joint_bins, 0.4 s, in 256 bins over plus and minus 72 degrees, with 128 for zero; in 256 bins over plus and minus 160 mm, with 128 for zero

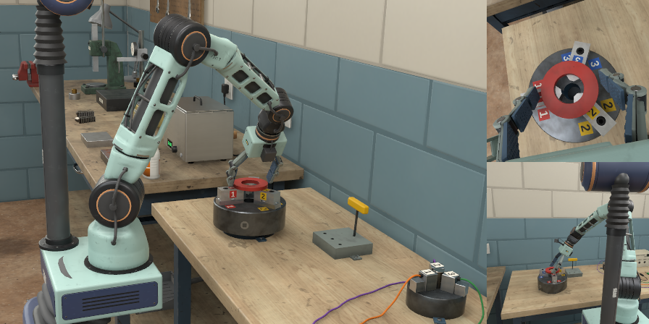R joints 20 18 39 112 29 47 -91, 448 254 148, 1 56 -83, 100 -2 0, 104. Torso joints 293. Base. Camera -259 -1382 690, 37 89 -27, 93 -38 3

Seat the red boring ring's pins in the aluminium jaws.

129 125 128 126 129 133 130 206 128 128 128 128
